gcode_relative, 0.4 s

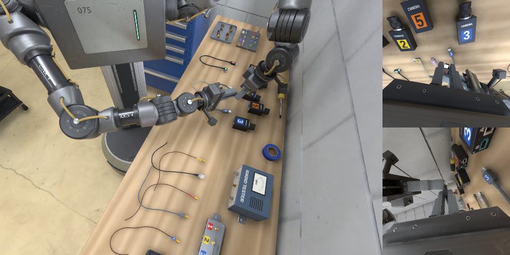R 361 378 96, -15 98 -10, -9 -12 -99, 9. L 383 398 102, -21 -20 -96, 52 -85 7, 15. Camera 768 16 609, -49 26 -83, 32 94 11

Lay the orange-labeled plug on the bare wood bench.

T1 G91 G1 X0.3 Y-0.5 Z-0.4 A0.0 B0.1 C0.1 S28.5
T2 G91 G1 X-0.3 Y0.1 Z0.3 A0.0 B0.0 C0.0 S0.5
